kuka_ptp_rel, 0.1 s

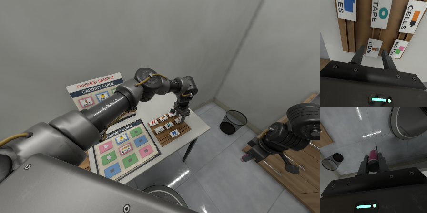R joints 104 50 -121 127 -69 -5 119, 410 -330 104, 0 0 -100, -71 71 0, 25. L joints 87 -10 -119 48 -66 18 105, 603 17 31, -2 -1 -100, 73 68 -2, 49. Torso joints 749. Base. Head 16 47. Camera 127 22 640, 66 19 -73, 28 -96 0

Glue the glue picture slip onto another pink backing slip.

R: PTP_REL {A1 0.00, A2 0.05, A3 -0.01, A4 -0.02, A5 0.01, A6 0.00, A7 -0.06}
R: GRIP(0.0)
L: PTP_REL {A1 -0.20, A2 -0.43, A3 -0.40, A4 -0.48, A5 0.05, A6 -0.03, A7 -0.23}
